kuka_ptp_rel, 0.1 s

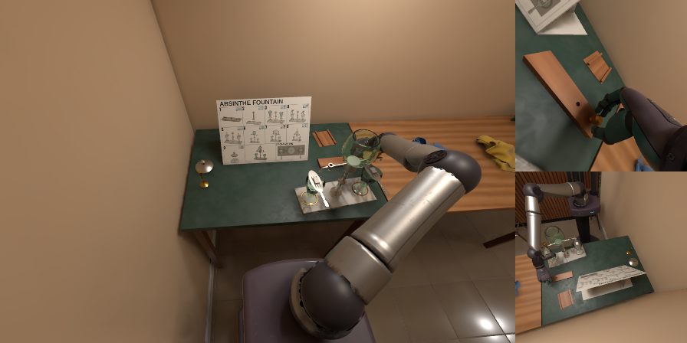R joints 56 71 34 62 -10 22 -63, 643 -379 48, 6 -23 -97, 97 26 0, 24, tips 15 28 125, 24 66 126, 6 66 125, -10 40 66, -22 39 59. Torso joints 777. Base. Camera 17 145 795, 61 -5 -79, -8 -100 0

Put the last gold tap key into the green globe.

GRIP(15.0)
SET_thumb({thumb_x 0.0, thumb_y 2.6, thumb_z 0.0})
SET_index({index_x 0.0, index_y -2.3, index_z 0.1})
SET_middle({middle_x 0.0, middle_y -2.4, middle_z 0.1})
